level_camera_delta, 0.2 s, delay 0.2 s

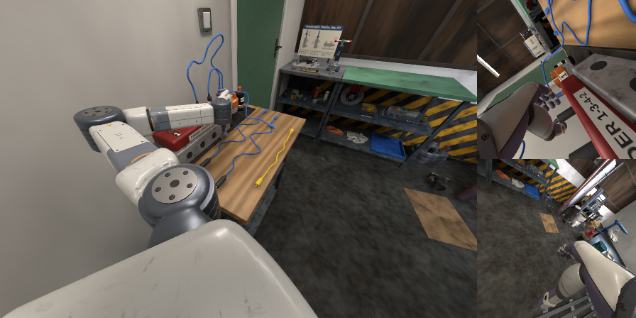R 522 343 43, 0 100 0, 90 0 44, 96, tips 15 -12 123, 21 106 124, 4 106 125, -13 107 122, -28 104 102. L -112 310 709, -68 16 72, -74 -8 -67, 38, tips 15 -20 124, 21 -73 126, 4 -73 125, -13 -72 122, -27 -74 110. Base. Head 64 43. Camera 481, 0 69 73, 100 0 0

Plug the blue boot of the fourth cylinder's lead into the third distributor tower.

R500500500 L570496485489495484498t500499501i500501500m500501500r500500500l500499500 B500500500
